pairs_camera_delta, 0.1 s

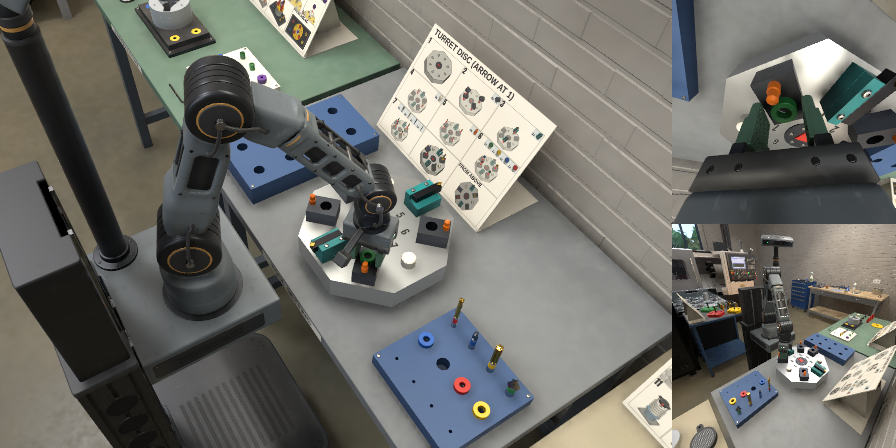R 65 58 1266, -2 63 78, -92 -31 23, 42. Base. Camera 1153, 2 -62 -78

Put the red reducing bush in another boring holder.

position x=+5 y=-8 z=-23 rotation rx=+0.0 ry=+0.6 rz=+0.8 grip=+5 | base forward=+0 left=+0 turn_left=+0.0
